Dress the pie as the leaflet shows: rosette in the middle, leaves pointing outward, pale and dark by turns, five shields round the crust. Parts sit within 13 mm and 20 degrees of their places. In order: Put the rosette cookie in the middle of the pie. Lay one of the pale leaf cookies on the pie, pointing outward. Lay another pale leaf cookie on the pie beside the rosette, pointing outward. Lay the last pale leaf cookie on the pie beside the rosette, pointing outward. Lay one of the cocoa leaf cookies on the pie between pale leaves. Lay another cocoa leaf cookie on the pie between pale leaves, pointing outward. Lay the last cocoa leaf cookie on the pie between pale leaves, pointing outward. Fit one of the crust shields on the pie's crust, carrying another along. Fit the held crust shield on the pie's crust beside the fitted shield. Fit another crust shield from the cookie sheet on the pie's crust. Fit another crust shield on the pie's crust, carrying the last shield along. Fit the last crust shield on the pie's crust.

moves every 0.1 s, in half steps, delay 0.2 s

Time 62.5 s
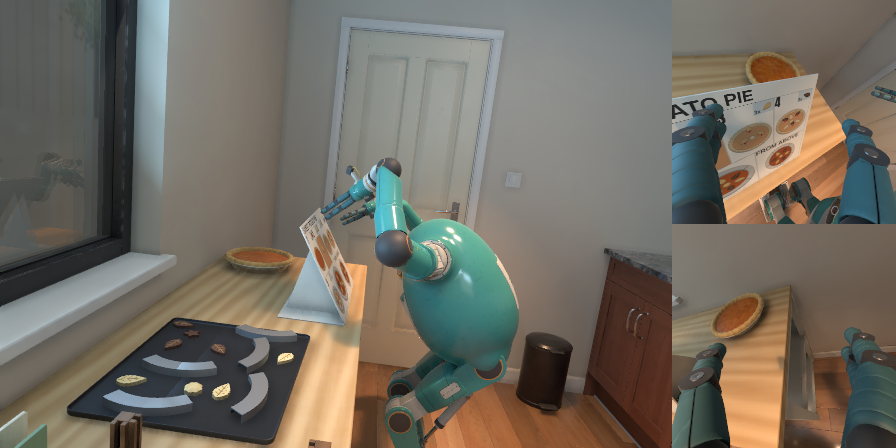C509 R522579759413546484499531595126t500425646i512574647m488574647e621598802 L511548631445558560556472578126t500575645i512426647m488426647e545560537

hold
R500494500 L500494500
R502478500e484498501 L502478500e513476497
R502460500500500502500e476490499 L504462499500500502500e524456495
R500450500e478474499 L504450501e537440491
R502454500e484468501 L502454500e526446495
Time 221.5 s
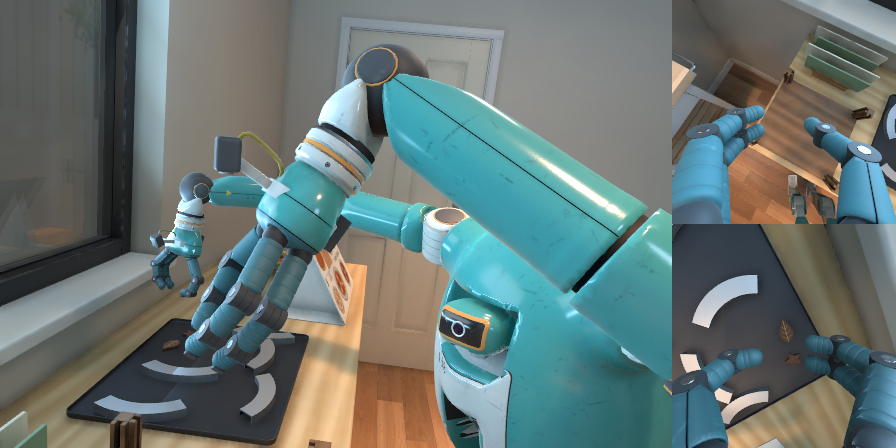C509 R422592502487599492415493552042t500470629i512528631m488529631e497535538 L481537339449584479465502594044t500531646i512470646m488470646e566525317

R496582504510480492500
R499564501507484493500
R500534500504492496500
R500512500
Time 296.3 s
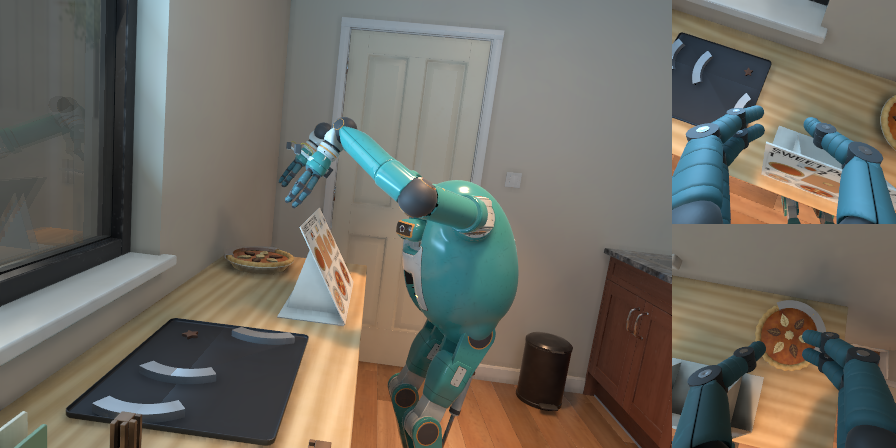C509 R459540686446584493485498599040t500471645i512528646m488528647e534503752 L477539568447584487479502598043t500531645i512470646m488470647e555527532

L500500500 B511536524
B511538525
B511538525
B511538525
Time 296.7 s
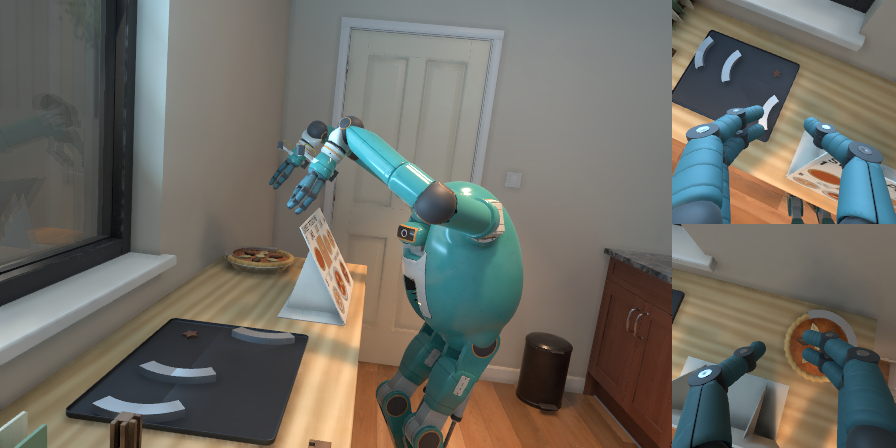C509 R454540658447584489478498597040t500471645i512528646m488528647e525503730 L481539541448584483472502596043t500531645i512470646m488470647e561527513

B511537525
B511536524
B511535523
B510533522
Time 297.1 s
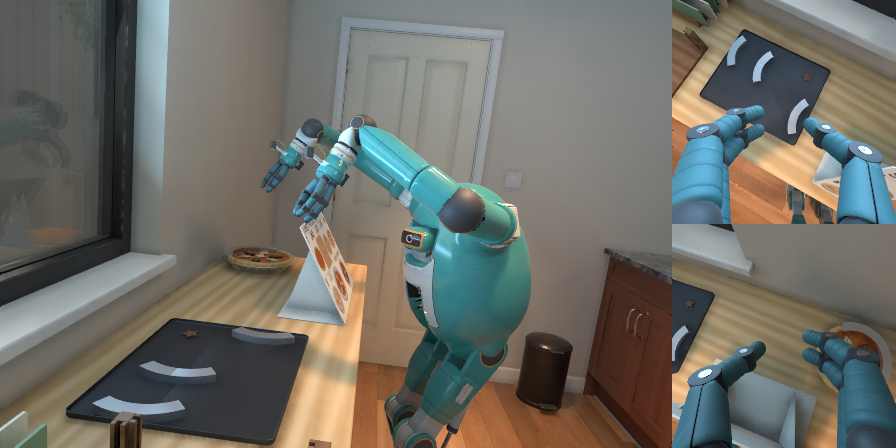C509 R452540628448584485470498595040t500471645i512528646m488528647e517503706 L488539514450584479464502593043t500531645i512470646m488470647e570527492

B510530521
B509528519
B508525517
B507522514
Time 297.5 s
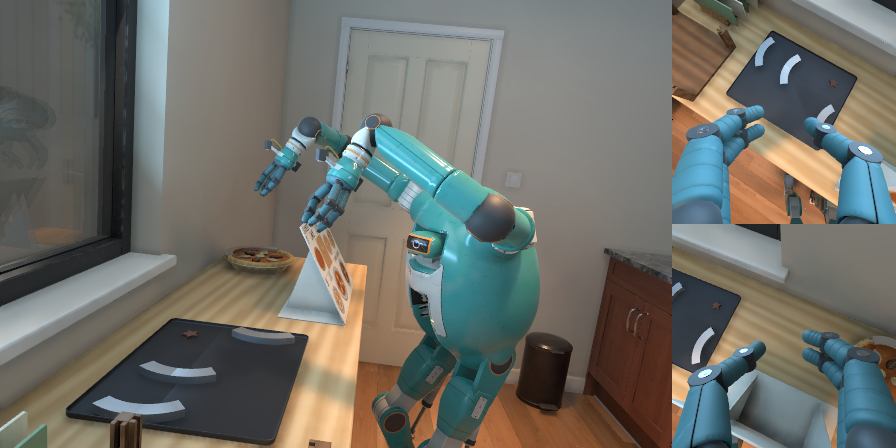C509 R452540603449584482464498593040t500471645i512528646m488528647e511503684 L495539491451584476458502591043t500531645i512470646m488470647e579527474

B506519512
B504515510
B503510508
B502506505
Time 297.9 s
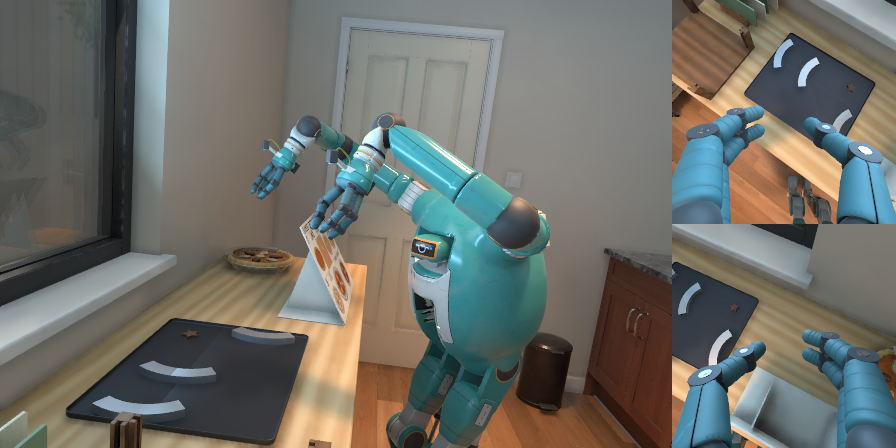C509 R453540586450584480460498592040t500471645i512528646m488528647e508503669 L500539477452584474454502589043t500531645i512470646m488470647e585527462

B501503502
B502503502
B505506505
B510511509
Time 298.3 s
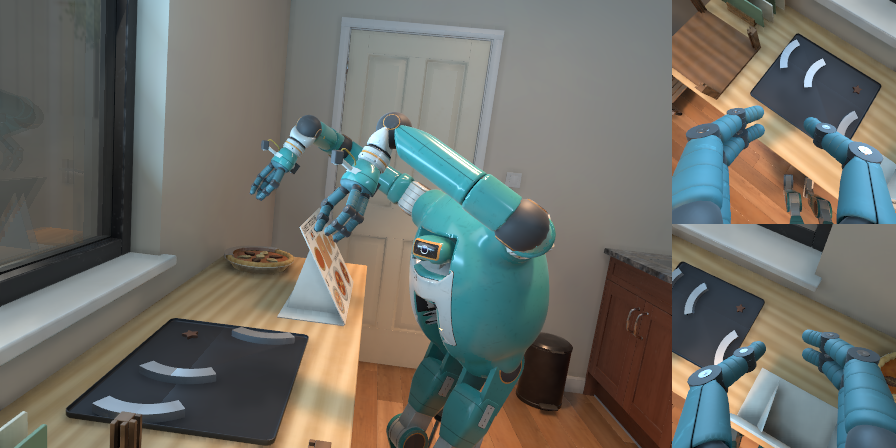C509 R453540582450584479459498591040t500471645i512528646m488528647e507503664 L502539473452584473453502588043t500531645i512470646m488470647e588527459

B514517513
B517521517
B520525521
B523529523
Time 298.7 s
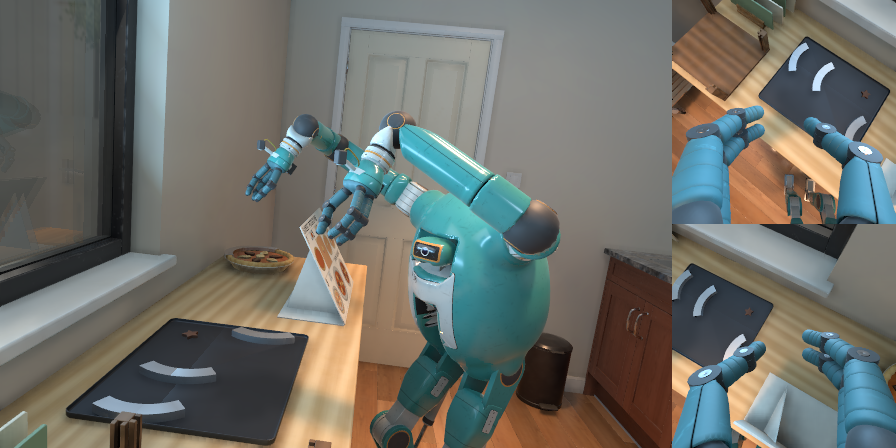C509 R451540570451584477456498590040t500471645i512528646m488528647e504503656 L504539463453584472450502587043t500531645i512470646m488470647e590527452

B526532525
B528534528
B529535530
B529536530
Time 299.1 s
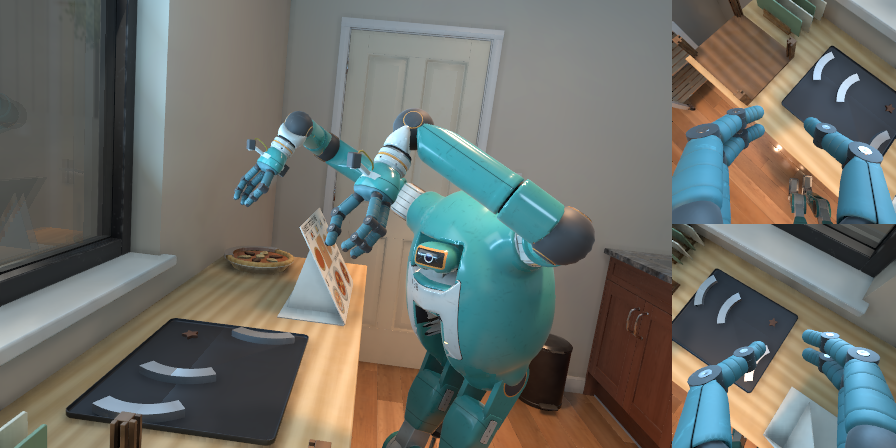C509 R449540542452584473449498586040t500471645i512528646m488528647e496503633 L510539439456584468444502583043t500531645i512470646m488470647e596527436

B530537530
B530537530
B529536530
B528535529
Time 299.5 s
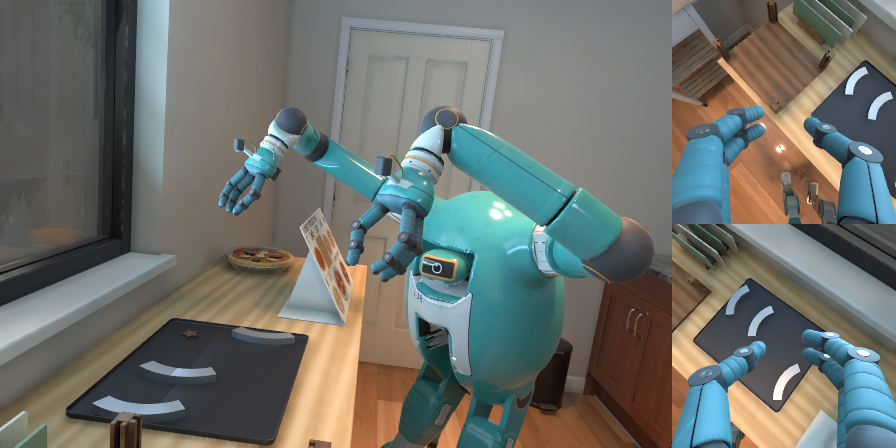C509 R449540507455584469441498581040t500471645i512528646m488528647e487503602 L519539410459584464437502577043t500531645i512470646m488470647e605527415

B526533527
B524530524
B521526521
B518522518
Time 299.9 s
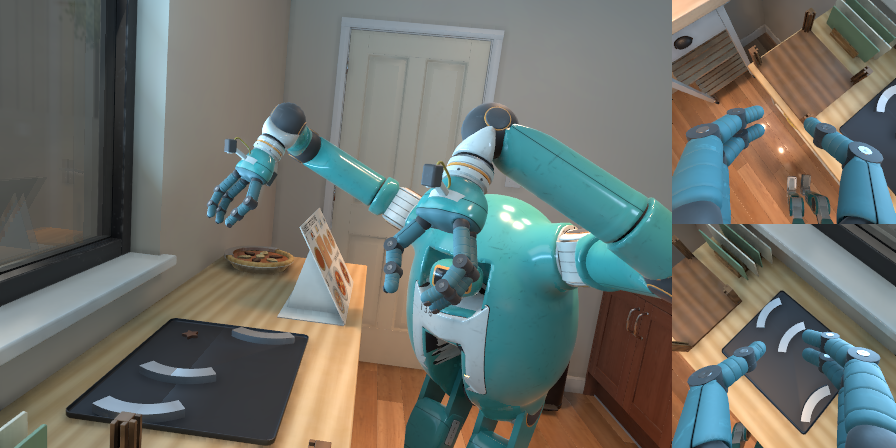C509 R453540474458584466435498576040t500471645i512528646m488528647e482503571 L531539384462584461430502571043t500531645i512470646m488470647e616527396

B515518515
B511513512
B507508508
B503504503
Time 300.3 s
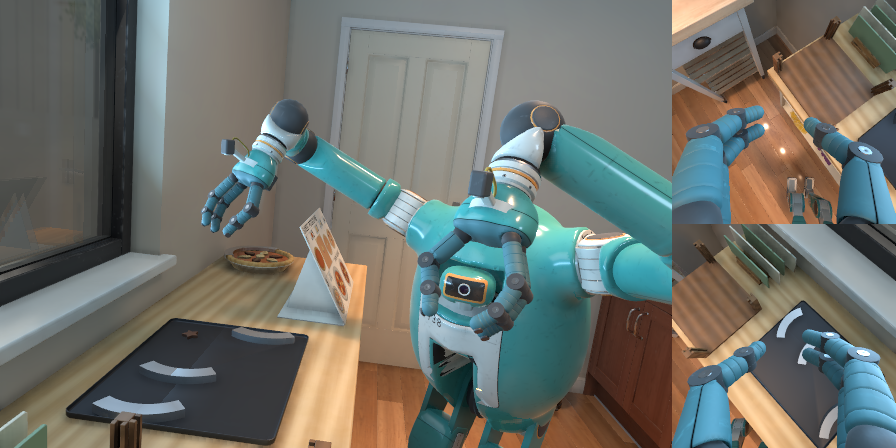C509 R456540454460584463431498572040t500471645i512528646m488528647e480503551 L539539368464584459426502568043t500531645i512470646m488470647e624527384

hold
hold
hold
hold
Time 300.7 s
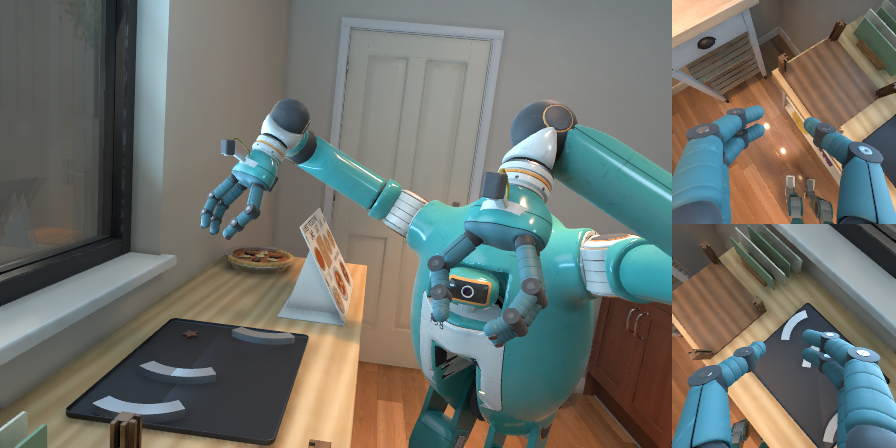C509 R457540451460584463430498571040t500471645i512528646m488528647e480503547 L540539366465584459426502567043t500531645i512470646m488470647e626527381

R473512481501506502500t500498500i500502500m500502500
R444524465503514503500
R435544460505518502500
R438560461503518503500
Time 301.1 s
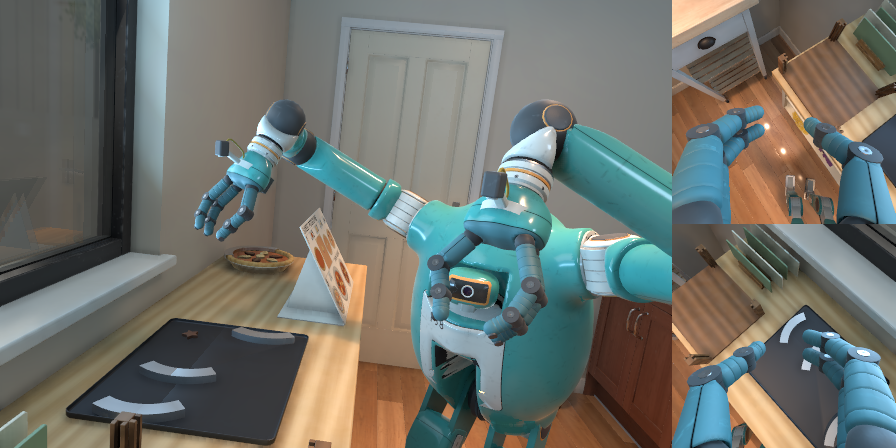C509 R453541449458584465432497574042t500470645i512529646m488529647e479503545 L540539366465584458426502567043t500531645i512470646m488470647e626527382

R445572467502518506500
R453578472502518506500
R461584475504518505500
R467588479504518505500e500532450
